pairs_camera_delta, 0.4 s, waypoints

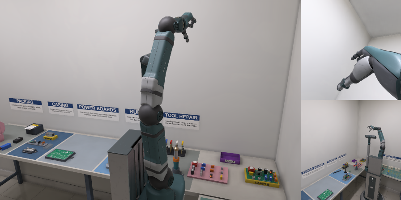R 197 -341 1113, 47 30 83, 37 -92 13, 63, tips 15 -8 124, 15 97 125, 6 43 75. Base. Camera 969, -3 -96 -29

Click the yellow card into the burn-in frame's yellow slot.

position x=+30 y=+49 z=+109 rotation rx=-5.1 ry=-5.4 rz=+1.4 grip=-24 thumb thumb_x=+0 thumb_y=+16 thumb_z=+1 index index_x=+0 index_y=-15 index_z=+0 middle middle_x=+0 middle_y=+0 middle_z=+0 | base forward=+0 left=+0 turn_left=+0.0
